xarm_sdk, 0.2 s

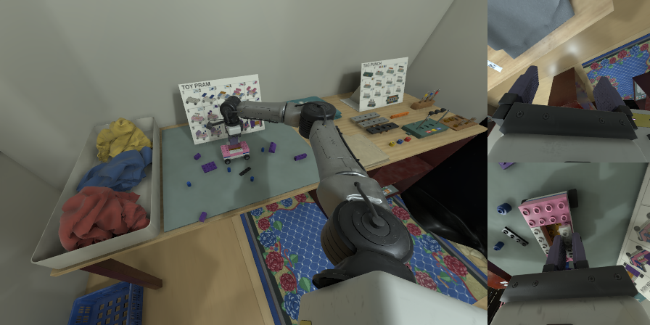R 461 -627 90, 0 0 -100, 64 -77 0, 15. L 366 446 307, 0 0 -100, 0 -100 0, 94. Head -69 47. Camera 189 -74 594, 25 -63 -73, -93 -36 0
right.set_servo_cartesian([460.7, -626.9, 90.0, -179.8, 0.0, 39.5])
right.set_gripper_position(133)
left.set_servo_cartesian([365.9, 445.9, 306.9, -180.0, 0.0, 0.0])
left.set_gripper_position(850)
head.move(-68.6, 47.0)

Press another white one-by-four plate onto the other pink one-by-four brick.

right.set_servo_cartesian([460.2, -627.9, 87.7, -180.0, 0.1, 39.5])
right.set_gripper_position(70)
left.set_servo_cartesian([365.7, 445.9, 306.8, -180.0, 0.0, 0.1])
